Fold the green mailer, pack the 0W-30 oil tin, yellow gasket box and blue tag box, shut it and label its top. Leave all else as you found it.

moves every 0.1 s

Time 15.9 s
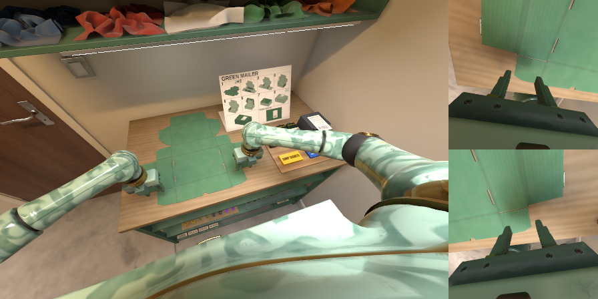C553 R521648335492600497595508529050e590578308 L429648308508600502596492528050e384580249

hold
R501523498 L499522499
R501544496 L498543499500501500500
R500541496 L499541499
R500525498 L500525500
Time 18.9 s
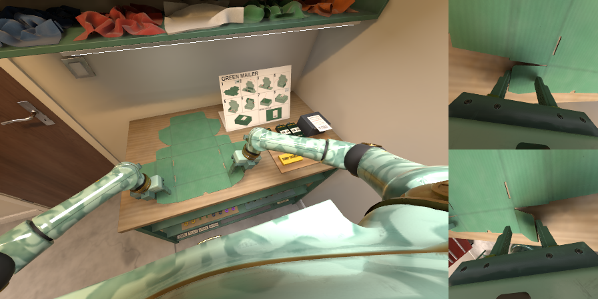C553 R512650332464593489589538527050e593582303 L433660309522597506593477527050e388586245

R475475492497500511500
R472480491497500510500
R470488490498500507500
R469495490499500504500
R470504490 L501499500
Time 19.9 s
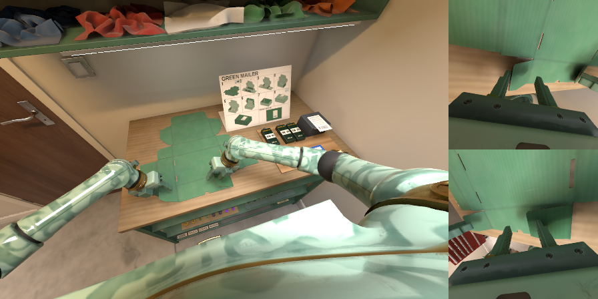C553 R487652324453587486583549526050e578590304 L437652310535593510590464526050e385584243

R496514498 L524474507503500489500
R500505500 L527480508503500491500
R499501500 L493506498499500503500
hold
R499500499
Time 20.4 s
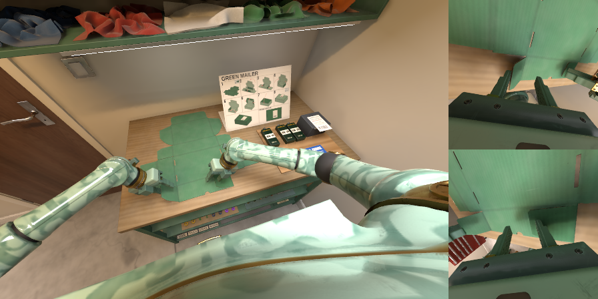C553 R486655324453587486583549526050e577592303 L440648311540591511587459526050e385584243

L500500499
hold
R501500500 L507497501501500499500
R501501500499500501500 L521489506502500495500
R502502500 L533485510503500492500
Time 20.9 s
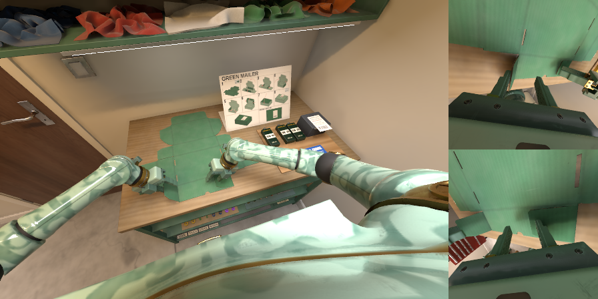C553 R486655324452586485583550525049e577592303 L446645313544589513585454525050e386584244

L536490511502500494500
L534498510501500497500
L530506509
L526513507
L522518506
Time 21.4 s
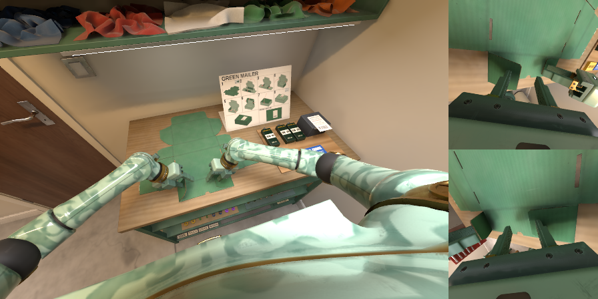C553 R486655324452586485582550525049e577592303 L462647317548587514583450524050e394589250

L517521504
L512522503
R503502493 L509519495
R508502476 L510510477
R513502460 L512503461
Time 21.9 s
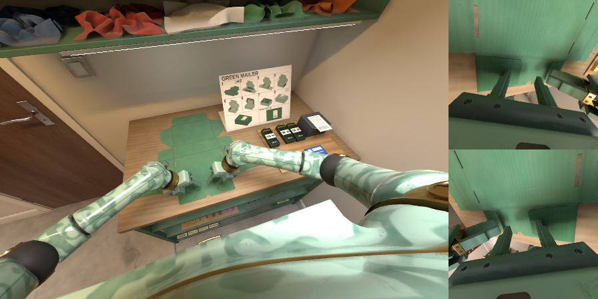C553 R488655317452586485583550525049e580592301 L468656312548587514583450524050e400594249

R515502452 L513500454
R513502459 L512499461
R507502477 L507500479
hold
hold
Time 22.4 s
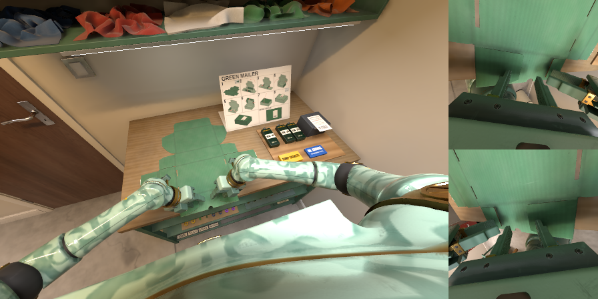C553 R492655305452586485583550525049e587593295 L472656299548587514583450524050e397596240

hold
hold
hold
R506487501501500495500 L496485499499500505500
R511472504503500490500 L492469498497500510500
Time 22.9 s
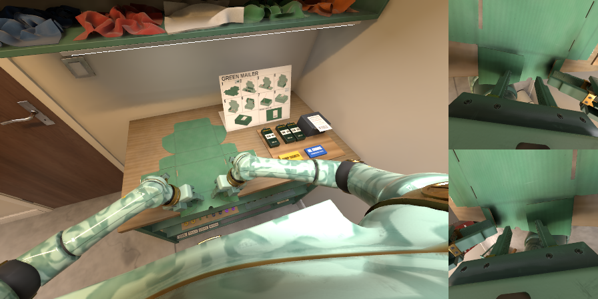C553 R494651305456589486585546526050e588592296 L471652299543589513586455525050e396595241

R510460505504500487500 L492459497496500513500
R508458507504500486500 L491458500495500514500
R505470524505500489500 L483471516498500512500
R504486544505501493500 L473486533500500508500
R504495553505501496500 L467496541501499506500
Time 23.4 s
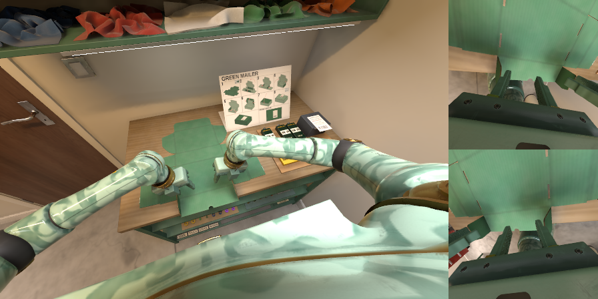C553 R497637318473596495592527528050e584583308 L461637308525596511592473527050e393586254

R506497554505500496500 L464498541502499506500
R510500553505501496500 L462501539503499506500
R513502552506501497500 L460503536503499506500
R516505552506501497500 L459506534502499507500
R517507550505501496500 L459507533502499507500
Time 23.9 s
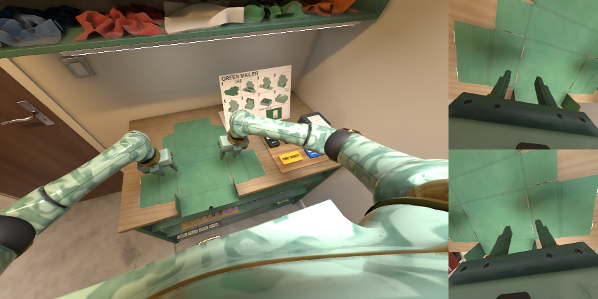C553 R504639347479598504594519529050e581579313 L440639328514598514595482528050e393580260

R517510551506501496500 L458510533503499506500
R516513549506501496500 L459513531503499506500
R514517544506501496500 L464518528503499506500
R511519536505501497500 L471520524503500506500
R507516524504500498500 L481516517502500504500
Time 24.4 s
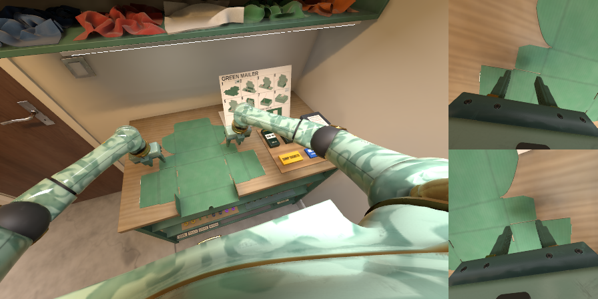C553 R511647369486598512595510529050e573578315 L422647343504598518596491528050e397579265

R504509514503500499500 L490509509
R502503505 L496503503501500501500
hold
R500500499 L500500500
hold
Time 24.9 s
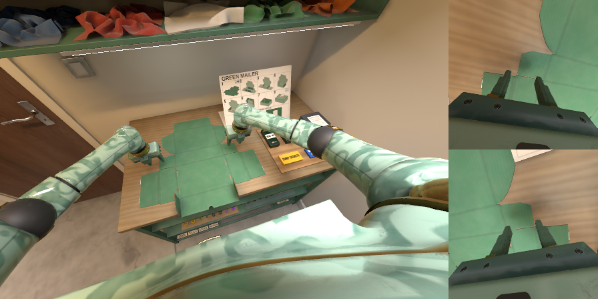C553 R511649372486598514595509529050e571579316 L420649345503598519596491528050e399580267

R500503500 L501503501
R503519504500501500500 L502518507
R505534507500503500500 L502534513500501500500
R504533506 L502533511
R501522502 L502523504
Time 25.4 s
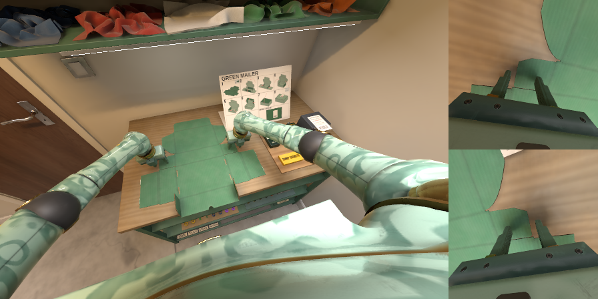C553 R512661374487598513596509527050e565582314 L421661349504598518596491527050e408582271

R500511499 L501511499
L500505498
L500505498500500500500
hold
hold
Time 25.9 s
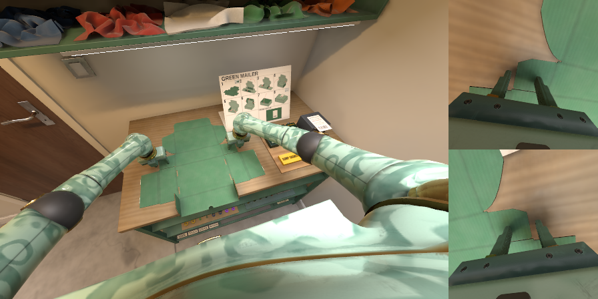C553 R512661374487598515596508527050e563583315 L421661350502598520596492526049e410582272

R495503497 L505503500
R491502496 L509502501
R487502495 L513501502
R486501495 L513501503
R489499496 L508499502
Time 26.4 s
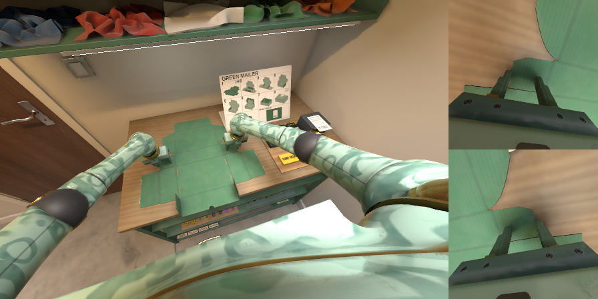C553 R510661373489598515596507527051e561583315 L423661350502598519596493527051e412582273

R492496497 L507496501
R492491497 L508490502
R491486497 L509485502
R488482496 L512482502
R486480496 L514480503
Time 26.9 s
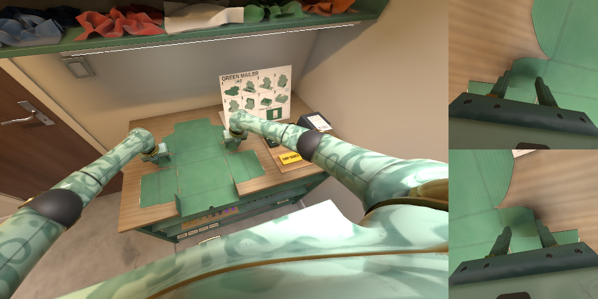C553 R509657373489598515596507527051e563582315 L424656350501598519596494527051e409581272

R483480495 L517480504
R484482495 L516482504501500496500
R499494499498500508500 L501494500502500492500
R515508504497500512500 L484508495503500488500
R516522505497500512500 L483522495504500488500
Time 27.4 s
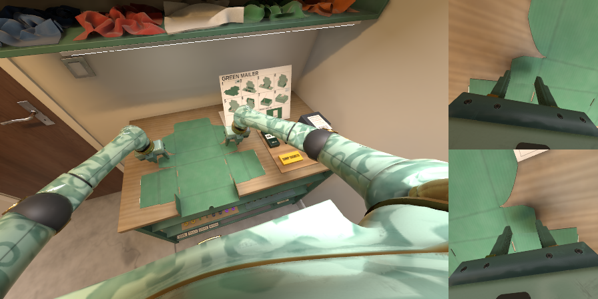C553 R509652373482597512595515526050e568581315 L424651350509598520595486527050e405581270

R507528502497500510500 L494528498504500490500
R495521497498500506500 L505521500502500494500
R488506496500500504500 L510508502
R486488496499500506500 L508500503
R486475495497500511500 L505499501
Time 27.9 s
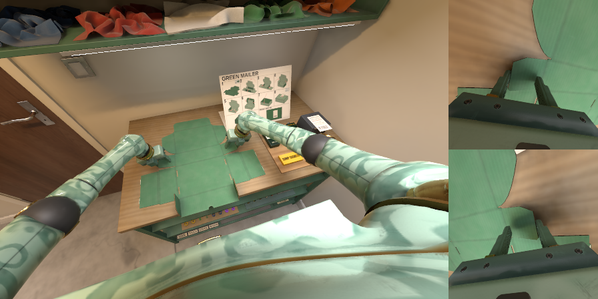C553 R508656373468594509592529525051e567584313 L424659350517596523594477526051e408584269

R480470494496499514500
R477471493496500513500
R474474493497500511500
R473480492498500510500
R470488491498500507500
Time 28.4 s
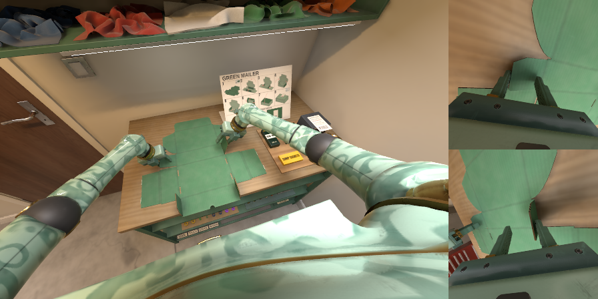C553 R495644369450586504584548524050e570583313 L425659350518596523594476526050e408584269

R468496490498500504500
R469504491 L501500500
R472511492 L503498501500500499500
R478517493 L506487502502500494500
R483520494 L510476503503500489500
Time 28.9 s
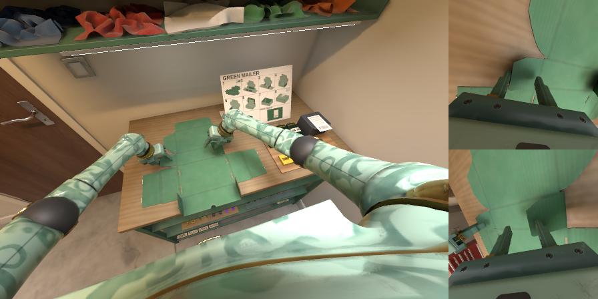C553 R481647365448585503583550523050e559585312 L426657351521595524593473526050e407584269

R488522495 L514470503504500488500
R492521497 L519469505504500488500
R496513498501500500500 L524474506503500489500
L527480508502501490500
R500502499 L531489509502501493500
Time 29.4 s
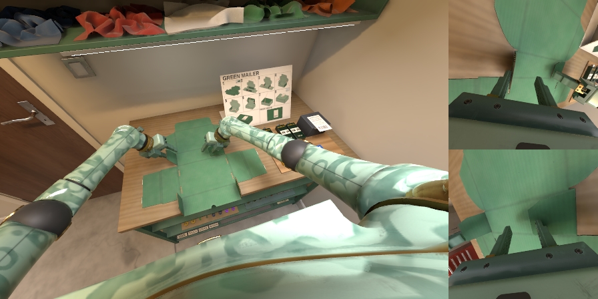C553 R477655364448585504583550524050e553587311 L438643354541586529585452524050e404583267

L532496509501500496500
L530505508
L527511508
L523517506
L518521504
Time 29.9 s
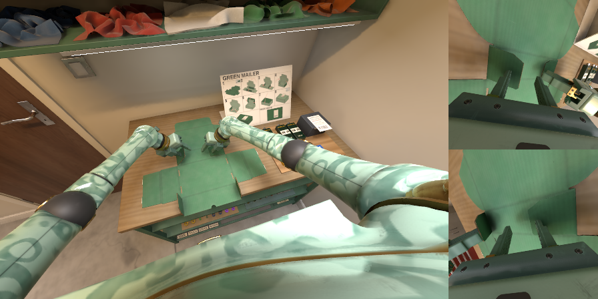C553 R477655364448585503583550523050e553587311 L453648358543585530584450523050e415585272

L512523503
R500501498 L508521501
R502501492 L506513494
R504502487 L504504488
R503502489 L503500490
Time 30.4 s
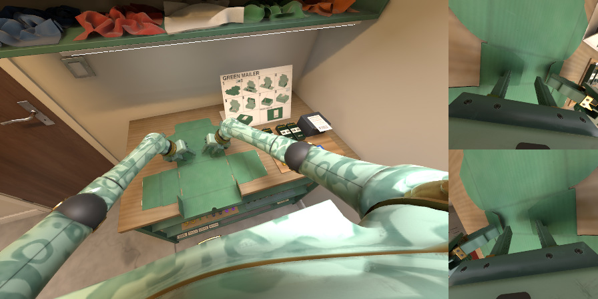C553 R478655361448585504583550524049e556588310 L457655356542585530584450523050e420587272

hold
R501502498
hold
hold
hold
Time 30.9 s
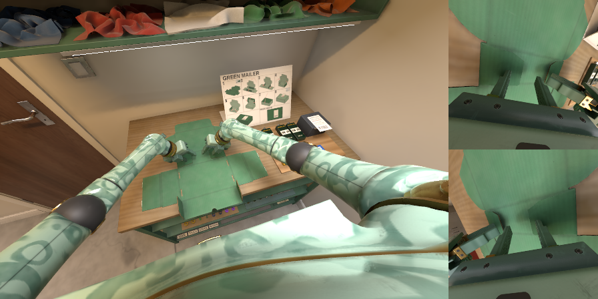C553 R478655361448585504583550524049e557589310 L457655355543585530584450523050e419588271

hold
R505487500501500495500e508492507 L496485499499500505500e487493501
R508471501502500490500e513484513 L492469498498500510500
R509459503503500487500 L491459497496500513500
R508457501504499486500 L493457495496501514500
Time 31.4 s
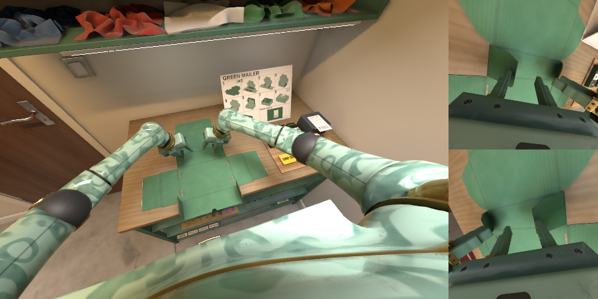C553 R481643361460592507590537525050e560583314 L454642354529592527590464525050e413583272

R509470496504492489500 L497470488498507512500
R509487491503485493500 L501486480500514510500
R510495488502481495500 L503494475501517508500
R509496488502480496500 L504495473501518508500
R509496487502480496500 L504495473501518508500
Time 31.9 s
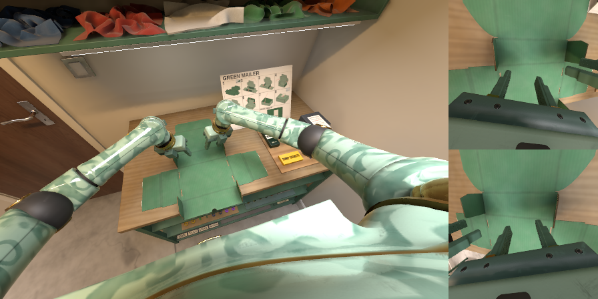C553 R485637356470595503582525552050e564579317 L455636343519596522598480501050e406580271

R509497487502480495500 L504495473501518507500
R509497487502481495500 L504495473501518507500
R509497487502481496500 L505496473502518507500
R509498487502481496500 L506498474502517508500
R508500486502481496500 L507500474501517508540
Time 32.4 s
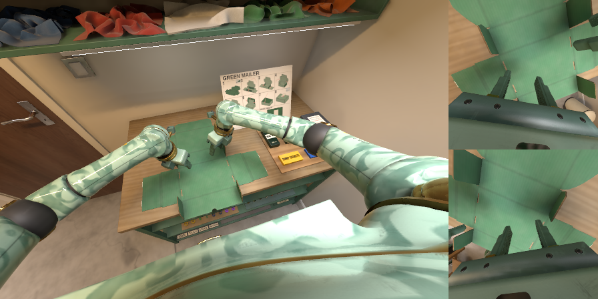C553 R490636349478597498560516579050e567577317 L457634330513597520595494469052e400580267

R507502487502480496500 L509502475501517508540
R506504487502480496540 L510504477501517507540
R505507487503481495540 L512507478501517507520
R504509488503481495540 L513510479501518508500
R503510489502481496530 L514512480502518508500
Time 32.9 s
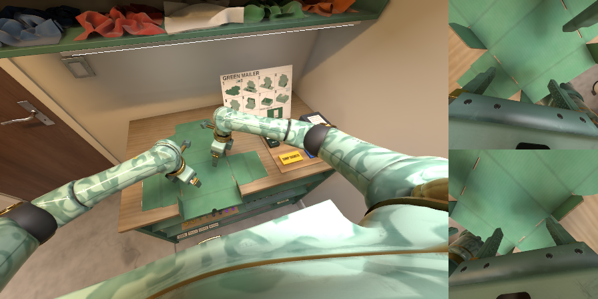C553 R493639343487599496528508596090e567578317 L463638318505598520580508441110e401581266

R502511490502481496500 L514512481502517507500
R501512492502481496500 L514512481501516507500
R501513493502481496500 L514512482501516508500
R500514492503481496500 L515512482502517508500
R500513492503481496500 L515512481502517507500
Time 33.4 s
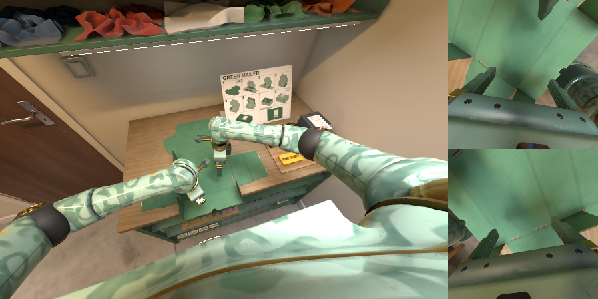C553 R493646338495600497493502600110e564580316 L471644308498597523556520420110e406585266

R500513493503481495500 L514512481501517507500
R500512494502482496500 L513512482501517507500
R500507496501489497500 L513511483502516507500
R500502498501496499500 L512510485502513506500
L509507489501509504500
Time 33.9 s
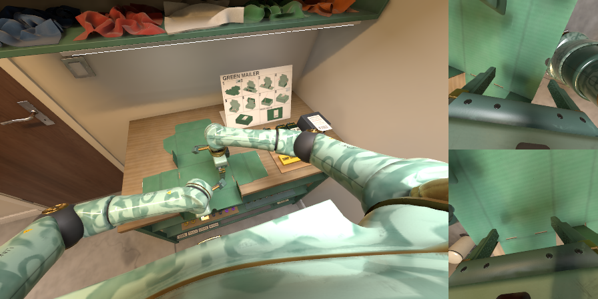C553 R493650336501600500473500596110e561582315 L477650299493596527529528408110e411589266

L504504494500505502500
L501501497500502501500
hold
hold
hold
R504518502 L502513506503500501500
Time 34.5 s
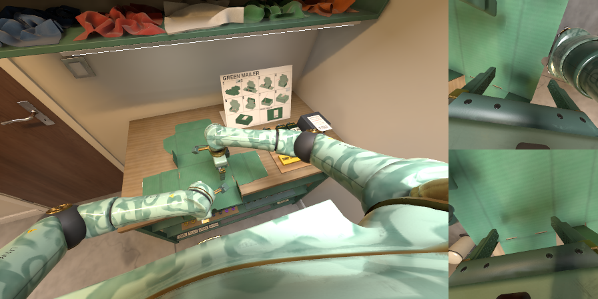C553 R493650337500600500473500596110e561582315 L478651298493596527526528408110e412589266

R507534504 L503527512507500502500
R506532502 L504532514509499503500
R503519501 L503529513509499502500
R500508500 L501516511506500501500
L499502507
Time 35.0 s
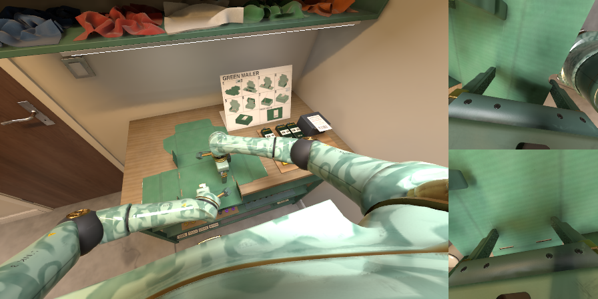C553 R495662338500600500473500596110e559586312 L479664305489591539525540412110e419594265

L499490505
L499483502
L499477503e494493506
L498473506e494490508
L497472511498500499500
